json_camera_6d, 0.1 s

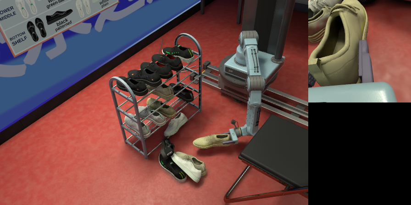R 455 222 1903, -97 22 11, -6 -67 74, 59. Base. Camera 1593, -10 -73 -67
{"arm": {"position": [0.455, 0.222, 1.903], "rotation": [-0.234, -0.709, -0.665, -0.064, -0.671, 0.738], "gripper": 0.059}, "base": [0.000, 0.000, 0.000]}

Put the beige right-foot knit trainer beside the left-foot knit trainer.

{"arm": {"position": [0.455, 0.218, 1.900], "rotation": [-0.222, -0.711, -0.667, -0.064, -0.672, 0.738], "gripper": 0.051}, "base": [0.000, 0.000, 0.000]}
